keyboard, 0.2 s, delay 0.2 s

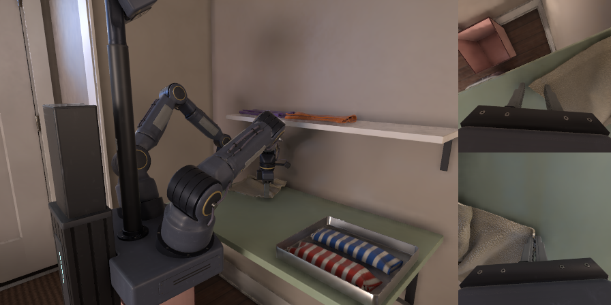R 164 470 1225, 0 100 5, -4 5 -100, 4. L -22 467 1345, 5 100 1, 97 -5 23, 39. Base. Camera 489, 0 22 98, 100 1 0

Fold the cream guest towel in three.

R> x3 L> f1
